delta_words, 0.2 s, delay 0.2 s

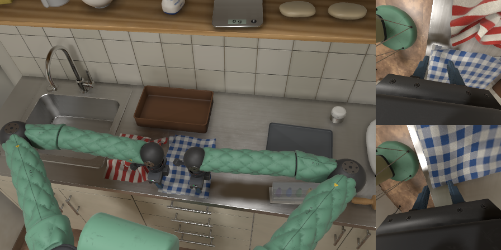R -73 1276 685, 1 100 5, 19 -5 98, 46. L -232 1275 714, 1 100 5, 20 -5 98, 46. Base. Camera 1351, -8 79 61, 100 10 0

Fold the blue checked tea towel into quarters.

R right 7 down 60 near 7 cw 2 L right 1 down 60 near 2 B500500500
